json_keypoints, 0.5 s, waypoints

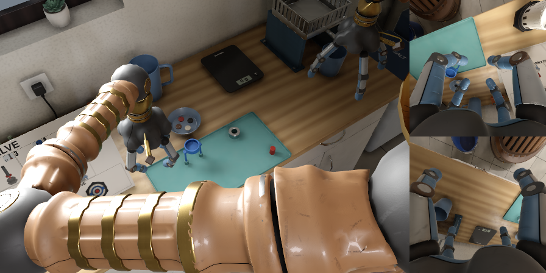R 424 -422 217, 0 0 -100, 64 77 0, 195, tips 0 -110 179, 109 0 179, 0 109 179, -109 0 179. L 646 188 199, 0 0 -100, -22 98 0, 68, tips 0 44 178, 44 0 178, 0 -43 178, -44 0 179. Camera 131 458 1050, 43 -39 -81, -72 -69 -5
{"right": {"points": [424.4, -422.6, 336.6, 355.3, -504.8, 216.3, 493.4, -339.5, 216.8], "thumb": [0.0, -109.6, 178.9], "index": [109.4, 0.0, 179.0], "middle": [0.0, 109.4, 179.0], "ring": [-109.4, 0.0, 179.0]}, "left": {"points": [646.2, 188.5, 319.0, 636.4, 231.3, 198.9, 655.7, 145.4, 199.0], "thumb": [0.0, 44.2, 178.4], "index": [43.8, -0.3, 178.5], "middle": [-0.1, -43.4, 178.4], "ring": [-43.7, 0.5, 178.6]}}

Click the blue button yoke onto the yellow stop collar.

{"right": {"points": [424.5, -423.1, 336.2, 355.4, -505.1, 215.9, 493.5, -339.8, 216.6]}, "left": {"points": [647.6, 51.3, 275.7, 626.4, 89.1, 155.4, 670.5, 12.7, 155.9], "thumb": [0.0, 44.3, 178.4], "index": [44.0, -0.4, 178.4], "middle": [-0.1, -43.7, 178.6], "ring": [-44.1, 0.4, 178.7]}}
